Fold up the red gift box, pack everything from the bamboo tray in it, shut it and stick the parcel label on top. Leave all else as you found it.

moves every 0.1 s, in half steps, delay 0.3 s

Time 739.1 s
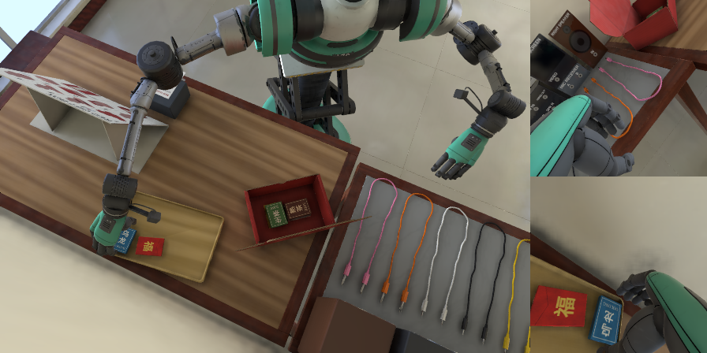C570 R408729287491599506450500414077t515500624i521593625m504593625r487593622l472594607e439674389 L638715339501599488569508572035t515478624i521428625m504428625r488428621l473426609e678699435

R513506522
R515506522
R515506522m500499500
R515506520
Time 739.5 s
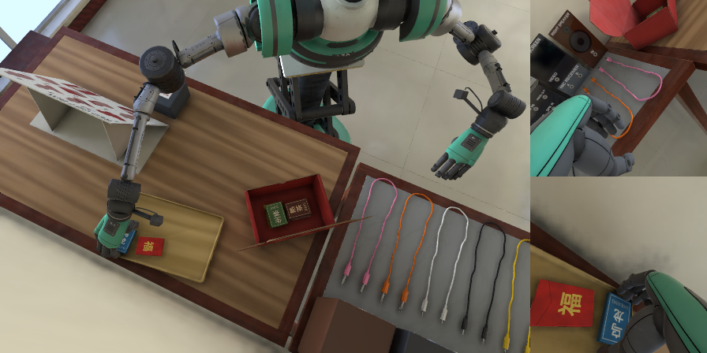C570 R407735286491599505450500414078t515500624i521595625m504593625r487593622l472594607e439675389 L638715339501599488569508572035t515478624i521428625m504428625r488428621l473426609e678699435

R508510512
R502512502m500497500
R498512498
Ri500498500m501497501
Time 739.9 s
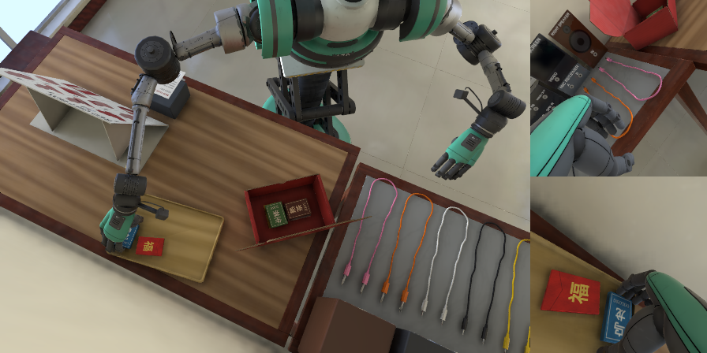C570 R410735290490599504450499414079t515500624i521594625m504595625r487593622l472594607e437672393 L638715339501599488569508572035t515478624i521428625m504428625r488428621l473426609e678699435

Ri500499500
hold
Ri500501500
R498508502504492498500m500498502
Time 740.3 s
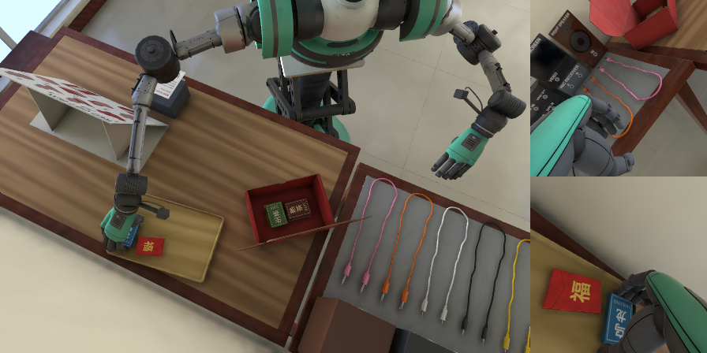C570 R410736291490599504450499414077t515500624i521593625m504593624r487593622l472594607e437672393 L638715339501599488569508572035t515478624i521428625m504428625r488428621l473426609e678699435

R490504500504482498500
R484500500502472498500
R480496501502468498500
R484496498500474498500m501500500
R492504500m500502499
R498510502
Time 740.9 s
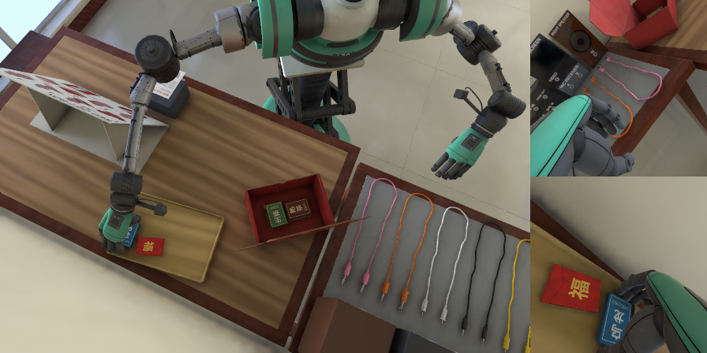C570 R409736291490599504459500409077t515500624i521593625m504592626r487593622l472594607e437672393 L638715339501599488569508572035t515478624i521428625m504428625r488428621l473426609e678699435

R500508502502500500500
hold
hold
Rt500503500i500496500m500497500r500498500l501498501
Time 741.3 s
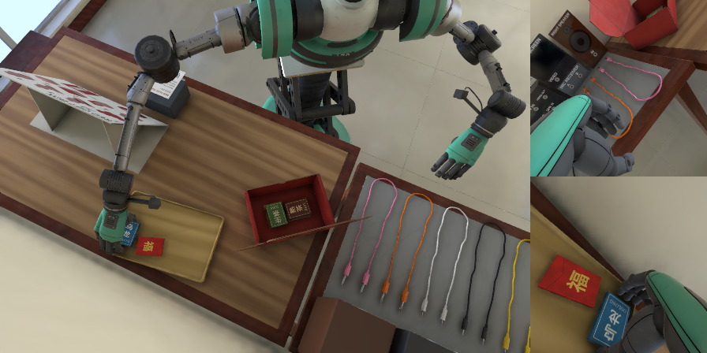C570 R406737291490599503470500405077t515500624i521593625m504593626r487593622l472594607e437672393 L638715339501599488569508572035t515478624i521428625m504428625r488428621l473426609e678699435

R500502502t500505500i500494500m500495500r500496500l501497501
Rt500505500m500495500l500496501
Rt500505500i500493500m500495500r500496500l500495501
Rt499500500i500493500m499500500r500496500l500496500
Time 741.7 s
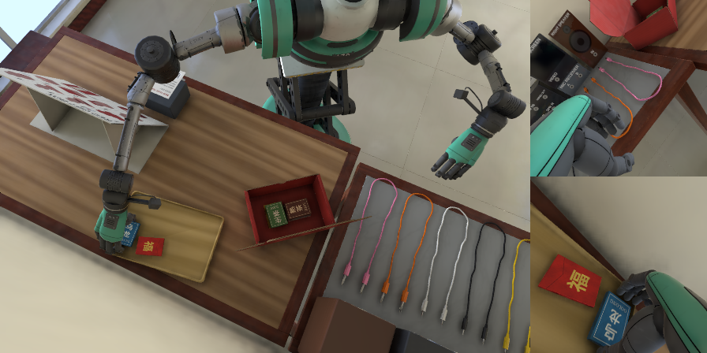C570 R406737290490599503470500405076t515501624i521593625m504592625r487592622l472593608e437672393 L638715339501599488569508572035t515478624i521428625m504428625r488428621l473426609e678699435

Rt500499500m500501500r500496500
Rt500503500i500497501m500499500r500495500l499500499
R500502502t501512500i500495501m500497500l499502498
Rt501519500i500492501m500495500
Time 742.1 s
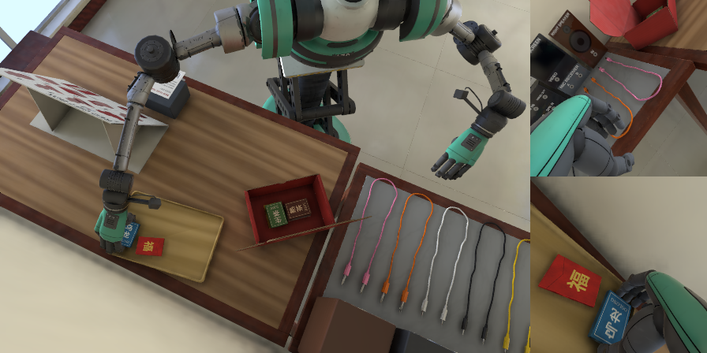C570 R406736291490599503470500405070t515503624i521588625m504589625r487587622l474584611e437672393 L638715339501599488569508572035t515478624i521428625m504428625r488428621l473426609e678699435

R500504504t501520499i500490500m500495499
Ri500489499m500494499l499501499
hold
Rt500517499i500488500
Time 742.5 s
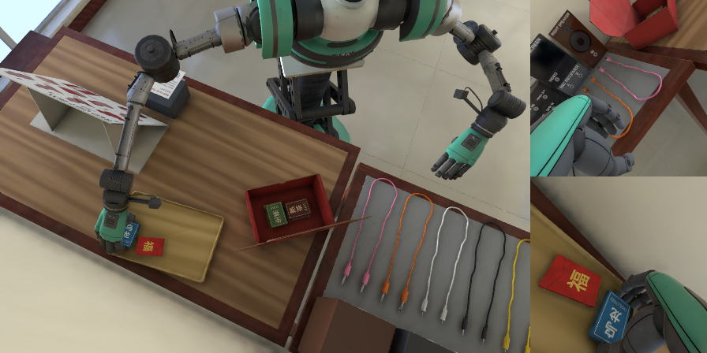C570 R406736291490599503470500405067t516506624i521588626m504589626r487584622l473584609e437672393 L638715339501599488569508572035t515478624i521428625m504428625r488428621l473426609e678699435

hold
hold
R508484500
R518466498
R536446495
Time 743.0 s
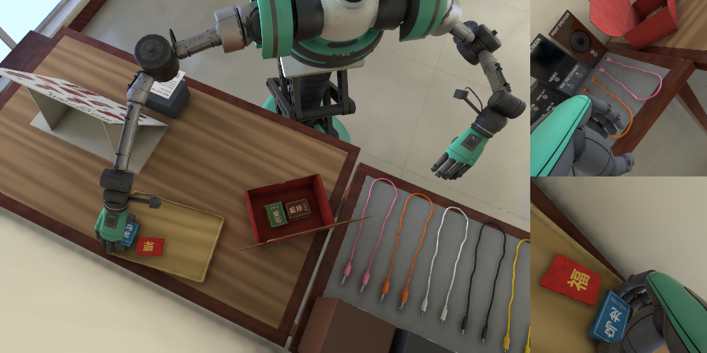C570 R406736291490599503470500405067t516506624i521588625m504589625r487584622l472584609e437671394 L638715339501599488569508572035t515478624i521428625m504428625r488428621l473426609e678699435

R556440497500498500500
R576440498500496500500
R592448502500494500500
R604458505500492498500
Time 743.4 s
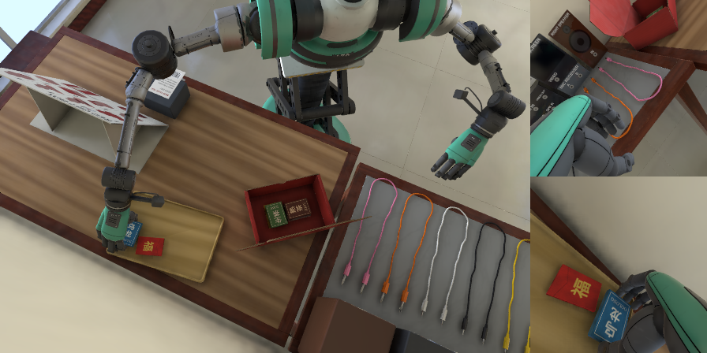C570 R411730291490599504470500405067t516506624i521588625m504589625r487584622l472584609e436669395 L638715339501599488569508572035t515478624i521428625m504428625r488428621l473426609e678699435

R608466511500490498500
R612472513502490498500
R614474515502490498500
R616474515500490498500
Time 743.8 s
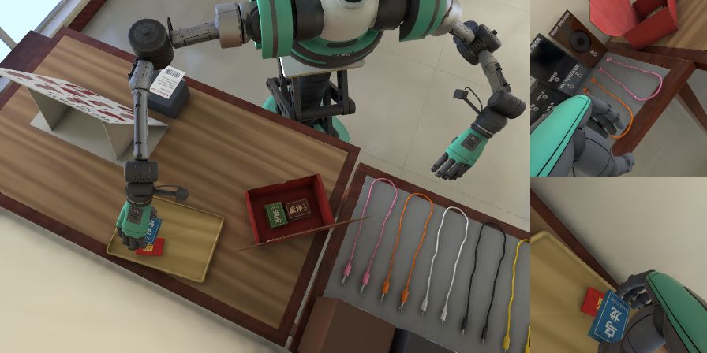C570 R430720291490599503474500403067t516506624i521588625m504589625r487584622l472584609e435664398 L638715339501599488569508572035t515478624i521428625m504428625r488428621l473426609e678699435

R614476517500488500500
R614476517500488500500
R614476517502488498500
R614480517502486498500
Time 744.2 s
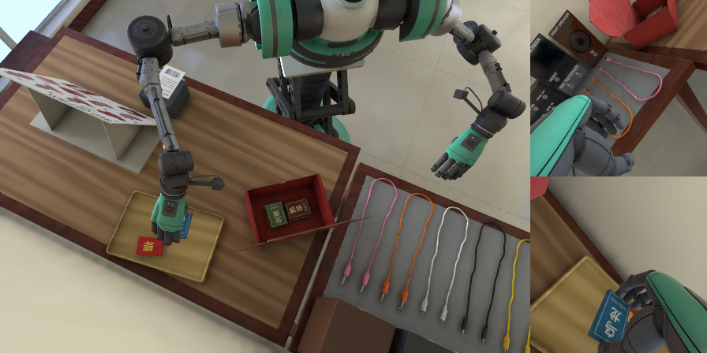C570 R450715294490599502480500402067t516506624i521588625m504589625r487584622l472584609e435662399 L638715339501599488569508572035t515478624i521428625m504428625r488428621l473426609e678699435

R614484517502482500500
R614490517500478500500e515536466
R615494519500474498500
R615498521500472498500
